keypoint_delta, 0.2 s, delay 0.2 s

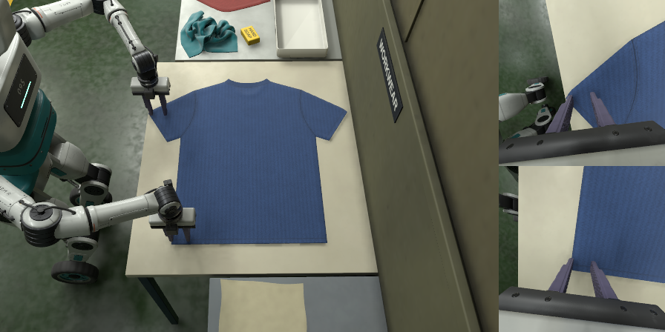R -221 1293 525, 0 100 0, 100 0 1, 42. L -345 1292 1030, 0 100 0, 100 0 1, 42. Base. Camera 1310, 0 85 52, 100 0 0

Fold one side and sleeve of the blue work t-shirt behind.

R500504499 L500502500 B500500500
